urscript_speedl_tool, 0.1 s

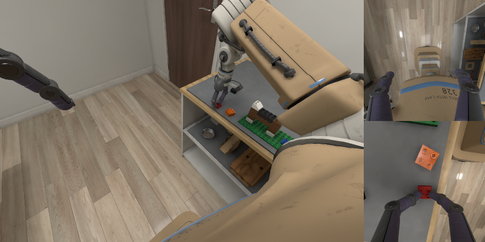R 175 481 550, 0 100 0, -73 0 -68, 14, tips 0 -14 146, 0 17 147. L -197 112 88, 0 100 0, 79 0 62, 126, tips 0 75 146, 0 -74 147. Base. Head -38 48. Camera 511, 0 74 67, 100 0 0

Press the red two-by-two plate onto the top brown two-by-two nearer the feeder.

speedl(in_tool([0.003, 0.003, -0.079, 0.00, 0.00, 0.00]), a=5) # right
rq_move(255) # right
set_thumb([0.000, 0.000, 0.000]) # right
set_index([0.000, 0.000, 0.000]) # right
speedl(in_tool([0.004, 0.005, 0.001, 0.00, 0.00, 0.00]), a=5) # left
rq_move(0) # left
set_thumb([0.000, 0.000, 0.000]) # left
set_index([0.000, 0.000, 0.000]) # left
set_base([0.000, 0.000, 0.00])
set_head([0.00, 0.00])
